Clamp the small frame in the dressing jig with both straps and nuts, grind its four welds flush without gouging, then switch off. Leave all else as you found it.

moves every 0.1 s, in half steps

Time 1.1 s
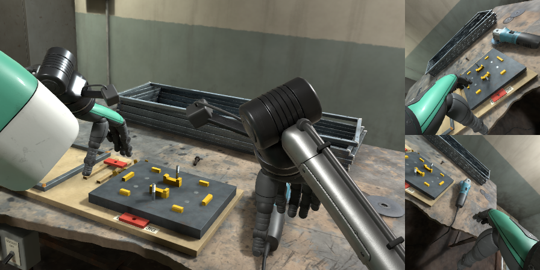C519 R529569365501600500549500587096t515488623i521606624m504606625r487607622l472604602e549564278 L455576429500600501452500412096t515512623i521394624m504394625r487393622l472396602e364558420

hold
B502505497
B506516491
B511531482
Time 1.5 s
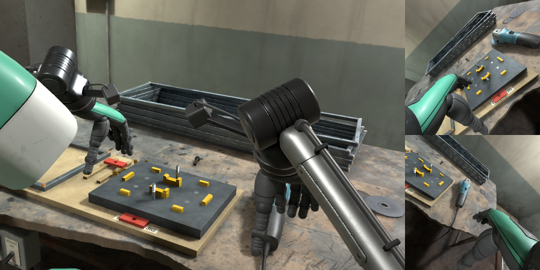C519 R529569366500600501551499586096t515488623i521606624m504606625r487607622l472604602e547564278 L455576430499600501450501413096t515512623i521394624m504394625r487393622l472396602e364558422

B516544475
B520552471
B521553471
B518548473
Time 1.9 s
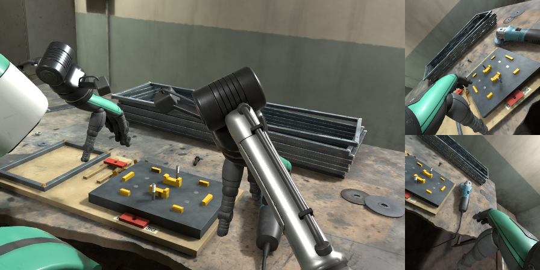C519 R519569375501600500557500582096t515488623i521606624m504606625r487607622l472604602e532564285 L451576445500600500444500417096t515512623i521394624m504394625r487393622l472396602e360558442

R503500497 B514537478
B508523486
hold
hold
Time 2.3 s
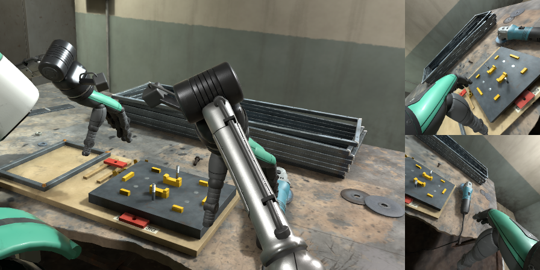C519 R515569378501600500560500580096t515488623i521606624m504606625r487607622l472604602e524564289 L450576451500600500441500419096t515512623i521394624m504394625r487393622l472396602e359558454

L502496493
hold
hold
hold
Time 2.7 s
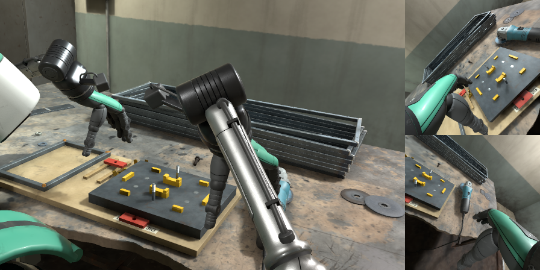C519 R516569378501600500560500580096t515488623i521606624m504606625r487607622l472604602e524564288 L450576450500600501441500419096t515512623i521394624m504394625r487393622l472396602e359558453

hold
hold
R525498510 L485500513500510500500t500496501i500504501m500504500r500505500l500503502
R551498522500498500500 L466504531500520500500t500490501i500510501m500510500r500510500l500507504
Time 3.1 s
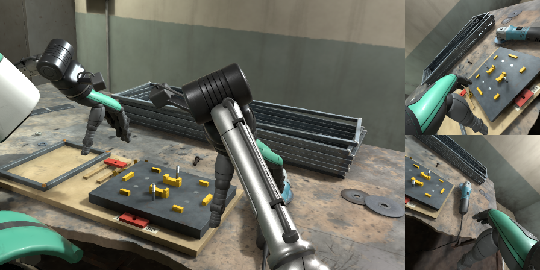C519 R519569379501600500560500580096t515488623i521606624m504606625r487607622l472604602e524564289 L448576452500600501437500422096t515510624i521397625m504396625r488396622l472397603e357558453

R574498534 L451506547500528500500t500489501i500512501m500512500r500512500l500509505
R588496538500498500500 L445508555500532500500t500487500i500512500m500512500r500512500l501509504
R595496540501496502500 L441506558499536498500t500488500i500511500m500512500r500512500l501510504
R598496540 L440506556499536498500t500488500i500511500m500512500r500512500l500509502
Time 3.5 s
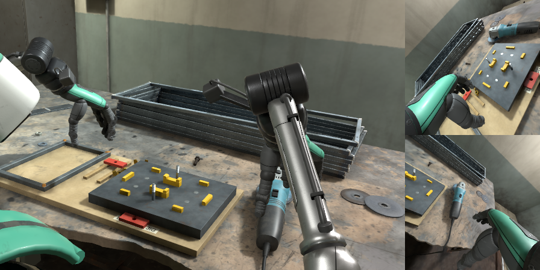C519 R537569386499600500558501581096t515488623i521606624m504606625r487607622l472604602e526566295 L437578463500600500421500439066t515494624i521413626m504412625r488412622l473409609e341563449

R595496540502498499500 L440506556500536500500t500487500i500511500m500512500r500512500l500511501
R588496538502498499500 L440506559500536500500t500488500i500511500m500512500r500512500l500511500
R570496530e506496532 L440506559500536500500t500496500i500502500m500501500r500505500l500506500
R551496520502498499500 L439506558500536500500t501481497i500510499m500505499r500505500l500505500
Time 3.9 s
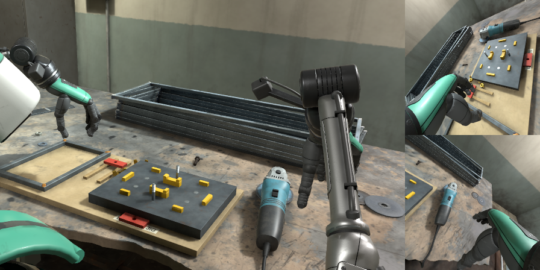C519 R554569393499600500557501582096t515488623i521606624m504606625r487607622l472604602e528566304 L424579475500600500408500462045t515482624i521423626m504422625r488424622l473421609e330566444

R526496509 L440506556500538500500t500499500i500504500m500504500
R508498503 L441506558502538499500t500498500m500502500l500503500e482498489
L440508559502536499500t501484496i500510498m500507499
L439506558501536502500t500502500i500499500m500501500
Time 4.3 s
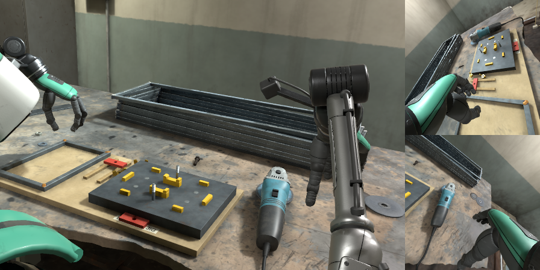C519 R556568394499600500556500583096t515488623i521606624m504606625r487607622l472604602e529566305 L412581487501600500401501487024t516469623i521433625m504428625r488426622l473424609e326566441

L440508556501536502500
L441508558501538502500i500494501
L443508556500536500500
L445506552500534500500
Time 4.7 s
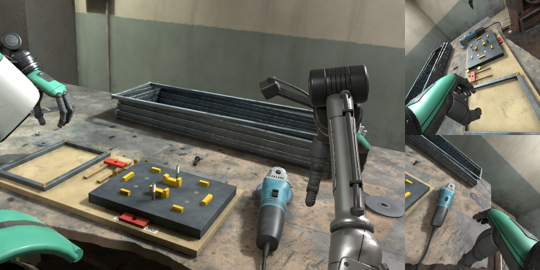C519 R556568394500600500557500582096t515488623i521606624m504606625r487607622l472604602e529566305 L400583498501600500401501513037t515479624i521427625m504427625r488426622l472424609e329567444

L457504542501526502500
L469502529501520502500
L483500514
hold
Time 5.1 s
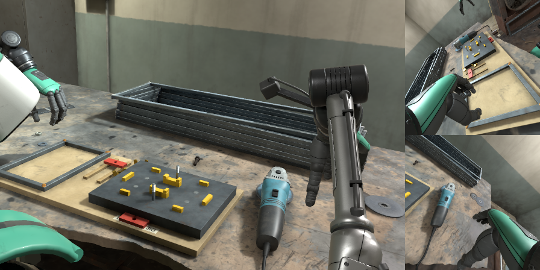C519 R556568394500600500557500582096t515488623i521606624m504606625r487607622l472604602e529566305 L394583503500600500403500525037t515479624i521427625m504427625r488426622l472425609e334567446

hold
hold
hold
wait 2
L492500506497508503500t500497500i500502500r500502500l500502500
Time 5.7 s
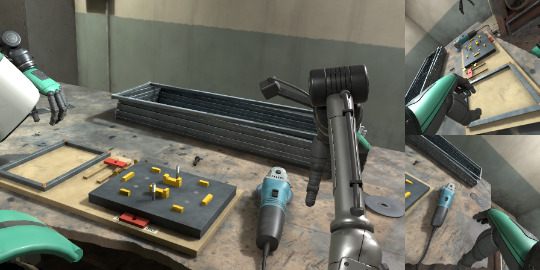C519 R556568394499600500557500582096t515488623i521606624m504606625r487607622l472604602e529566305 L394583503500600500403500525037t515479624i521427625m504427625r488426622l472425609e334567447

L483502514497516505500t501488498i500507499m500503499
L477514519495522507500t500496500i500502500m500501500
L473528521494524508500t501487497i500507498m500505499
L477554517495518507500t499506501i500497500m500500501
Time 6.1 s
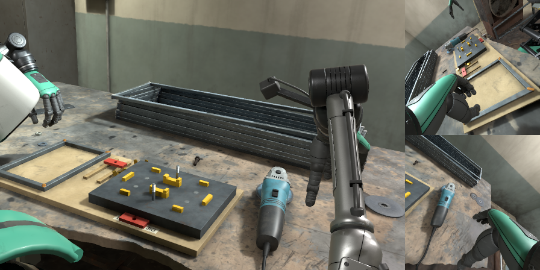C519 R556568394500600500557500582096t515488623i521606624m504606625r487607622l472604602e529566305 L389587507495600496408497540022t516469623i521434624m504430625r488428622l472426609e342566450

L482574510e496514501
L487572506498502501500
L491552505500502500500
L497526503
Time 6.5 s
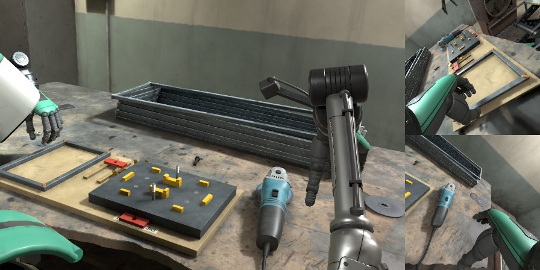C519 R556568394500600500557500582096t515488623i521606624m504606625r487607622l472604602e529566305 L387601509494600495409496542033t515477624i521429625m504429626r488428622l472426609e341569450

hold
hold
L499500498
hold
hold
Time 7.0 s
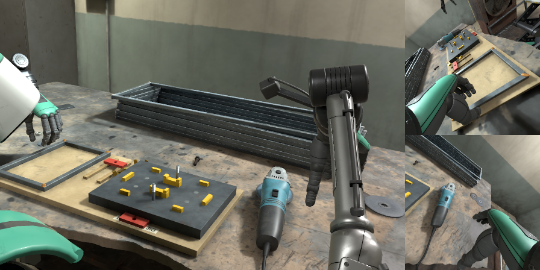C519 R556568394499600500557500582096t515488623i521606624m504606625r487607622l472604602e529566305 L386601509494600496409496542033t515477624i521429625m504429626r488428622l472426609e341570449

hold
hold
Le497484500
L500498500e494472500
Le494470500
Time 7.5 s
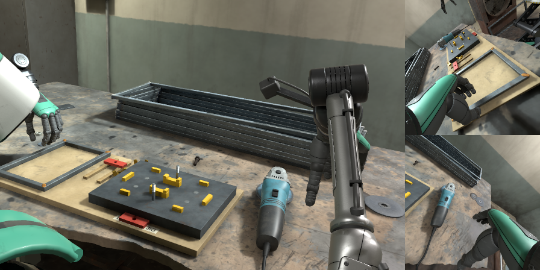C519 R556568394500600500557500582096t515488623i521606624m504606625r487607622l472604602e529566305 L387601509494600496409496542034t515477624i521429625m504429626r488428622l472426609e340567449

Le496476498
Le497476500
Le497476497
Le499476498
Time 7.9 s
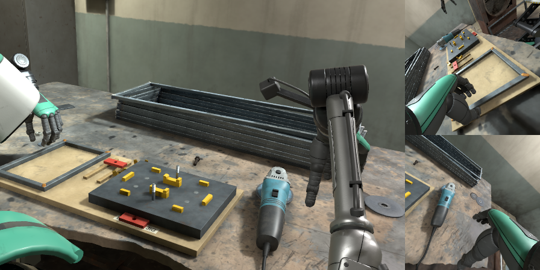C519 R556568394499600500557500582096t515488623i521606624m504606625r487607622l472604602e529566305 L386601509494600496409496542034t515477624i521429625m504429626r488428622l472426609e340562449

Le499470496
hold
Le503476500
Le504472499
